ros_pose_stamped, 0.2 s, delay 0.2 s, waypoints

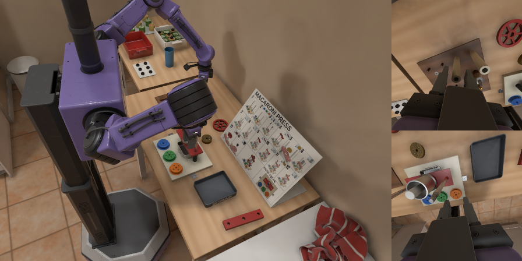R 347 -85 978, 0 1 -100, 17 -98 -1, 31. L 517 326 897, 0 0 -100, -32 -95 0, 40. Base. Camera 159 -769 1825, 20 64 -74, 97 -24 5
right_pose: {position: {x: 0.3471, y: -0.0847, z: 0.9779}, orientation: {x: -0.996, y: -0.087, z: 0.001, w: 0.006}}
right_gripper: {position: 0.0315}
left_pose: {position: {x: 0.5168, y: 0.3260, z: 0.8971}, orientation: {x: -0.987, y: 0.161, z: 0.003, w: 0.001}}
left_gripper: {position: 0.0400}
base: {forward: 0.0000, left: 0.0000, turn_left: 0.000}

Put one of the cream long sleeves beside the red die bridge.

right_pose: {position: {x: 0.3824, y: -0.1923, z: 0.9326}, orientation: {x: -0.995, y: -0.099, z: 0.001, w: 0.001}}
left_pose: {position: {x: 0.5159, y: 0.3264, z: 0.8955}, orientation: {x: -0.987, y: 0.163, z: 0.000, w: -0.002}}
left_gripper: {position: 0.0000}
base: {forward: 0.0001, left: 0.0000, turn_left: 0.000}
